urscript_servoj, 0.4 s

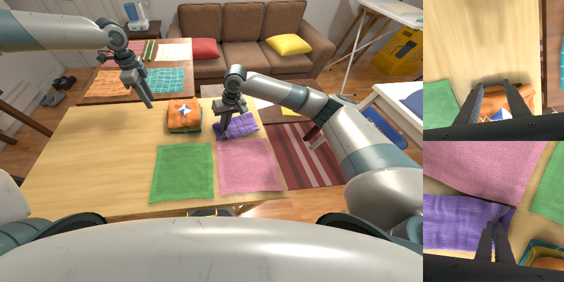R joints 68 26 -75 107 75 -97 61, 544 -57 796, -3 8 -100, -29 95 8, 6. L joints 110 46 -118 101 104 -71 -36, 616 277 897, 1 -7 -100, 100 7 0, 44. Torso joints 629. Base. Head 0 57. Camera 125 1 1340, 54 0 -84, 0 -100 0
servoj([1.1891, 0.4463, -1.3031, 1.8705, 1.3105, -1.6858, 1.0606]) # right
rq_move(243) # right
servoj([1.9255, 0.7961, -2.0606, 1.7594, 1.8169, -1.2401, -0.6347]) # left
rq_move(168) # left
set_torso([0.629])
set_base([0.000, 0.000, 0.0000])
set_head([0.0010, 1.0008])

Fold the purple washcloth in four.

servoj([1.1801, 0.5284, -1.2232, 1.8725, 1.4009, -1.6364, 0.9654]) # right
rq_move(240) # right
set_base([0.000, 0.000, -0.0001])
set_head([0.0008, 0.9983])
